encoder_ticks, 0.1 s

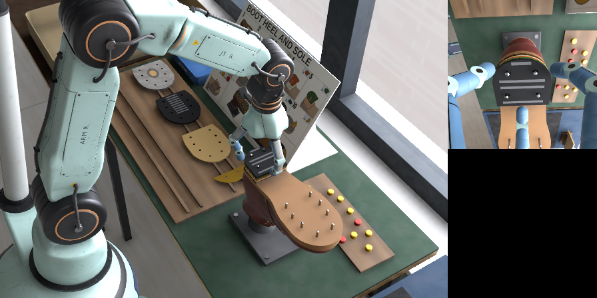R joints 4 3 114 1 54 27, 387 -30 1028, 1 0 -100, 85 -53 1, 78, tips 0 -47 146, 41 24 146, -41 23 146. Torso joints 249. Base. Camera -129 -738 1947, 35 60 -72, 86 -50 1
2099,2082,3342,2059,2661,2358,78,0,-47,146,41,24,146,-41,23,146,249,0,0,2048

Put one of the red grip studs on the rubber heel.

2108,2079,3304,2060,2702,2348,56,0,-34,136,29,17,136,-29,17,136,249,0,0,2048
